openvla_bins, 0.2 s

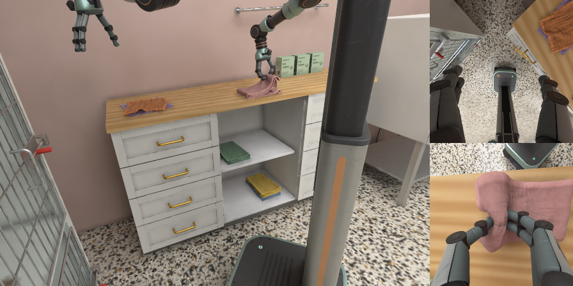R 282 -364 1354, 21 95 24, -92 28 -28, 19, tips 0 -20 145, 12 17 147, -12 16 146. L -377 -321 804, 7 90 44, 40 -43 81, 126, tips 0 75 145, 12 -74 147, -12 -74 147. Camera 1249, -7 -90 -44

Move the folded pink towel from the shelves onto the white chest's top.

136 123 128 108 125 148 36 128 128 128 128 128 128 128 128 128 128 128 128 128 128 128 255 128 128 128 128 128 128 128 128 128
